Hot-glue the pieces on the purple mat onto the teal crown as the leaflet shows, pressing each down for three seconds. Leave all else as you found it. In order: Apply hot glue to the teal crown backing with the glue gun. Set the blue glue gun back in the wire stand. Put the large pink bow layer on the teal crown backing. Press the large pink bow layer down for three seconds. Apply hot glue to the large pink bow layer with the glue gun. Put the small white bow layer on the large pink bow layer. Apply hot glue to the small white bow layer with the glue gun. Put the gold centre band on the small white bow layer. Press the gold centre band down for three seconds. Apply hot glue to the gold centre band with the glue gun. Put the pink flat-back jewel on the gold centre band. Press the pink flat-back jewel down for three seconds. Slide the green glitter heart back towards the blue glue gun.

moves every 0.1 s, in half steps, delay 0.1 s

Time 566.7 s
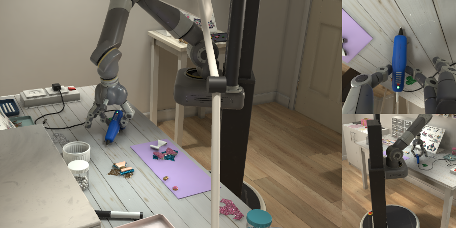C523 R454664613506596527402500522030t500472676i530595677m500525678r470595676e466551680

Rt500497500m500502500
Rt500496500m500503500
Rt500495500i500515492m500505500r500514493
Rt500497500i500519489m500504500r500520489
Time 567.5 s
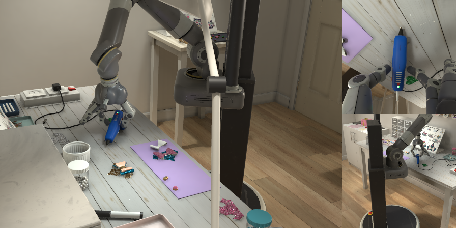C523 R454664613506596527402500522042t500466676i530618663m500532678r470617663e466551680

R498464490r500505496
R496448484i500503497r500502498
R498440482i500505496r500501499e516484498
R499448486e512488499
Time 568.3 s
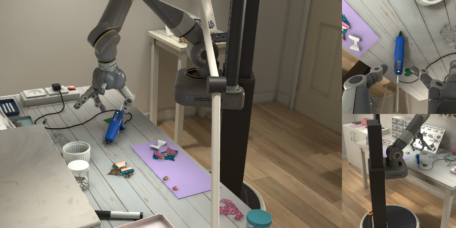C523 R453648609506596527402500521059t500458676i530625657m500540678r470622659e471546680

hold
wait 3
R517504494496486501500t500493500m500507500
R536508488492470502500
R556512483490454502500
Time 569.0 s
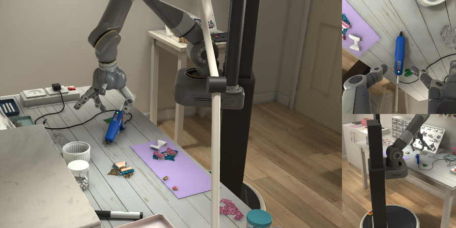C523 R454649609505596526402500517061t500457676i530625657m500541678r470622659e471546680

R569514478486444501500r500504496e513486511
R579518476484436500500e505492515
R581518476485432497500
R580520474484430493500
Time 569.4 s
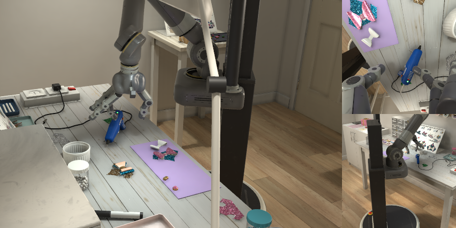C523 R468652604495598517403499475072t500451676i530625657m500547678r470622659e474543682

R580520474486430491500
R575518477488436490500e479518505
R565516479488444490500e474522502
R548512485492458490500e477520499
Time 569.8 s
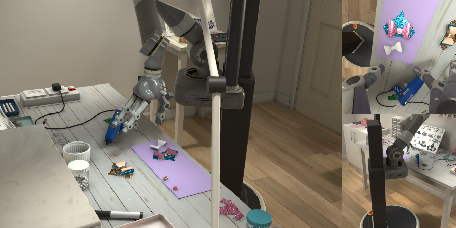C523 R486656598494600504429498429072t500451676i530625657m500547678r470622659e472545682

R532506489494472493500e485514497
R515504495497488497500
R504502499500498498500
hold
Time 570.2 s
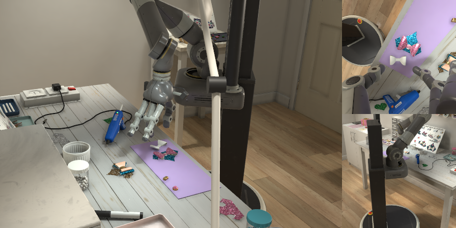C523 R494658595498600498448498415072t500451676i530625657m500547678r470622659e469547682

hold
hold
hold
hold
R500516502500498500500
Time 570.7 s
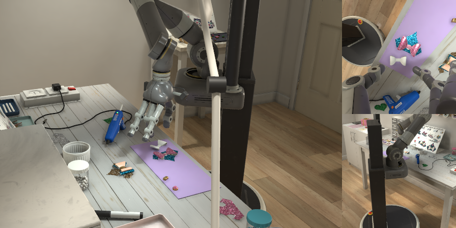C523 R494658595499600498447498415072t500451676i530625657m500547678r470622659e469548682

R500534502
R500542500
R500538500
R500530500
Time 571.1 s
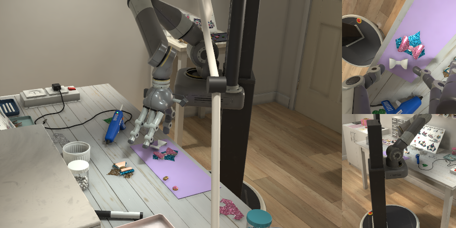C523 R494666595499600499448498415072t500451676i530625657m500547678r470622659e467550679

R500522502
R500520500
R500518500e490514494
R500512500
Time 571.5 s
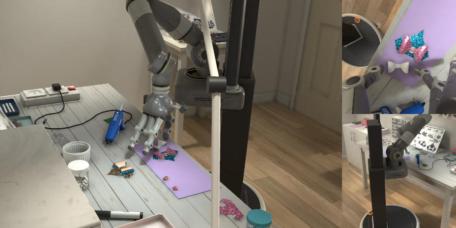C523 R494671595499600499448498415072t500451676i530625657m500547678r470622659e466552677

hold
R500498502500498500500
Rt500504500m500496500r500503498
R500500500t500512500m500488500
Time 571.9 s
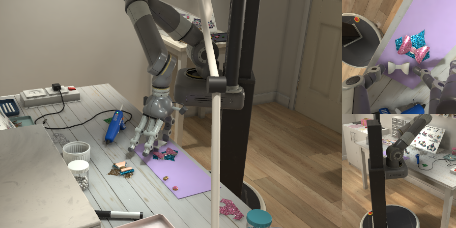C523 R494672595499600498449498414072t500451676i530625657m500547678r470622659e465554676

Rm500488500
Rt500501500m500498500r500501499
Rt500505499i500496503m500493498r500497503
Rt500505499i500493506m500492498r500493506
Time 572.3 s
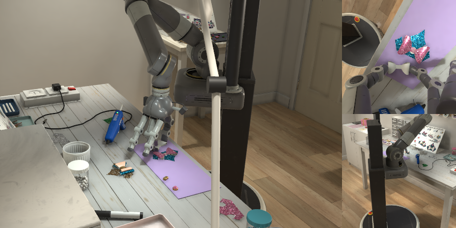C523 R494672595499600498449498414056t500459676i530625657m500538678r470624657e465554676

Ri500493506
Ri500492506r500492506
Rt500505499i500492506r500492506
Ri500492506r500492506
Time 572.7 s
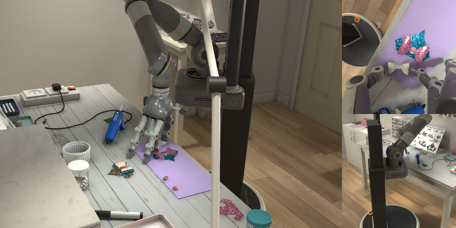C523 R494672595499600498449498414052t500460676i530616664m500536677r470616664e465554676

Ri500492505r500492505
Ri500492505r500493504
Ri500493504m500493499r500495503
Ri500493504r500494503
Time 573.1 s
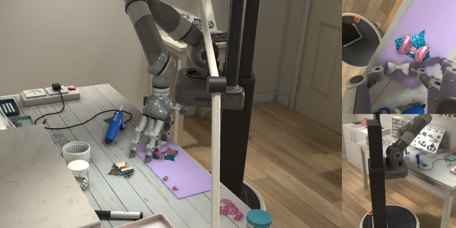C523 R494672595499600498449498414052t500461675i530606670m500536677r470607670e465554676

R500496500r500494503
R500482500
R500466500500502500500
R503460495500506500500
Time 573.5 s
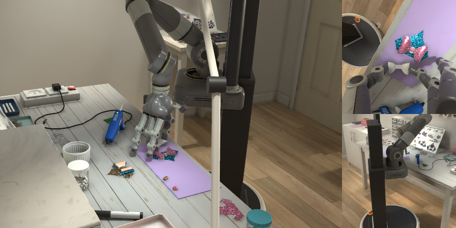C523 R494669595499600498449498414051t500461675i530601673m500536678r470601673e465553677

R507464486500510500500
R511472477500520500500
R515478468500526500500
R516482464500530500500e509502467
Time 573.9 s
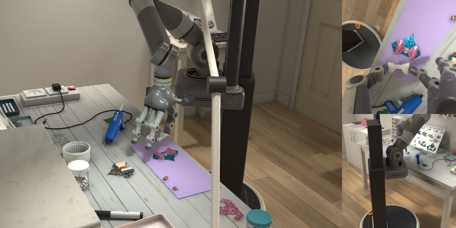C523 R496662591499600498439498421051t500461675i530601673m500536678r470601673e469549677

R516486464500530500500
R517490465500528500500
R516496470500524500500
R510508479500514500500
